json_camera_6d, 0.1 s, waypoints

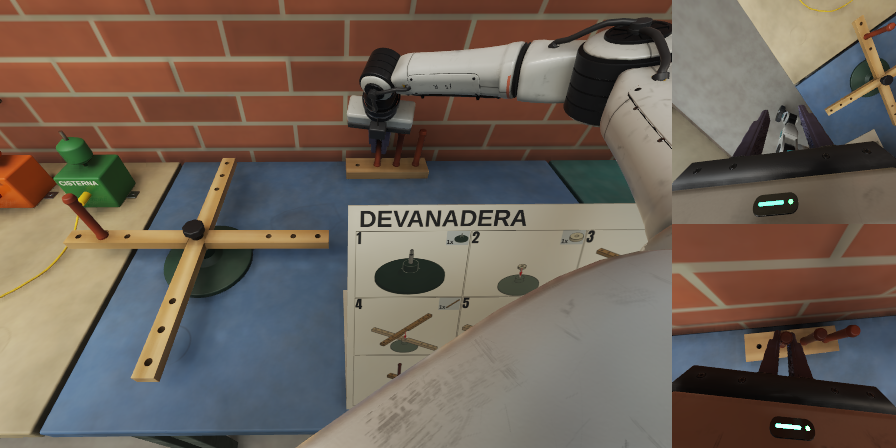R 107 -190 747, 12 21 97, 97 17 -16, 13. L -443 93 129, 0 67 75, 45 -67 59, 54. Base. Head -31 48. Camera 503, 0 -67 -74
{"right": {"position": [0.107, -0.190, 0.747], "rotation": [0.195, -0.963, 0.188, 0.973, 0.167, -0.158], "gripper": 0.013}, "left": {"position": [-0.443, 0.093, 0.129], "rotation": [-0.893, -0.336, 0.299, 0.450, -0.666, 0.594], "gripper": 0.054}, "base": [0.000, 0.000, 0.000], "head": [-0.542, 0.839]}

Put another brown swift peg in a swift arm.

{"right": {"position": [0.106, -0.214, 0.720], "rotation": [0.196, -0.963, 0.187, 0.973, 0.167, -0.157], "gripper": 0.000}, "left": {"position": [-0.442, 0.093, 0.128], "rotation": [-0.893, -0.339, 0.296, 0.450, -0.662, 0.599], "gripper": 0.054}, "base": [0.000, 0.000, 0.001], "head": [-0.535, 0.838]}
